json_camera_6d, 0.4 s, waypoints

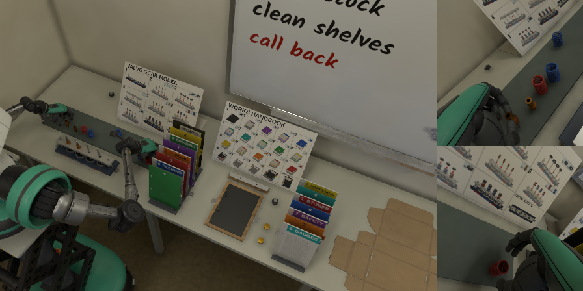R -327 44 1833, -3 59 80, 65 -60 47, 47, tips 15 16 125, 24 78 125, 6 78 125, -10 40 66, -21 39 59. L -743 -111 1967, 10 65 76, -73 56 -38, 2, tips 18 -34 106, 19 -57 108, 7 -44 67, -10 -40 60, -21 -40 54. Base. Camera 1576, 3 -60 -80
{"right": {"position": [-0.327, 0.044, 1.833], "rotation": [-0.762, -0.536, 0.364, 0.647, -0.600, 0.470], "gripper": 0.047, "thumb": [0.015, 0.016, 0.125], "index": [0.024, 0.078, 0.125], "middle": [0.006, 0.078, 0.125], "ring": [-0.010, 0.040, 0.066], "little": [-0.021, 0.039, 0.059]}, "left": {"position": [-0.743, -0.111, 1.967], "rotation": [0.672, 0.516, -0.532, -0.734, 0.563, -0.381], "gripper": 0.002, "thumb": [0.018, -0.034, 0.106], "index": [0.019, -0.057, 0.108], "middle": [0.007, -0.044, 0.067], "ring": [-0.010, -0.040, 0.060], "little": [-0.021, -0.040, 0.054]}, "base": [0.000, 0.000, 0.000]}

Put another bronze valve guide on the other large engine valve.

{"right": {"position": [-0.327, 0.044, 1.833], "rotation": [-0.762, -0.536, 0.363, 0.647, -0.600, 0.470], "gripper": 0.046, "thumb": [0.015, 0.016, 0.125], "index": [0.024, 0.078, 0.125], "middle": [0.006, 0.078, 0.125], "ring": [-0.010, 0.041, 0.066], "little": [-0.021, 0.039, 0.059]}, "left": {"position": [-0.707, -0.104, 1.903], "rotation": [0.649, 0.532, -0.544, -0.754, 0.545, -0.367], "gripper": 0.000, "thumb": [0.018, -0.037, 0.104], "index": [0.019, -0.052, 0.106], "middle": [0.007, -0.044, 0.063], "ring": [-0.010, -0.041, 0.057], "little": [-0.021, -0.041, 0.051]}, "base": [0.000, 0.000, 0.000]}
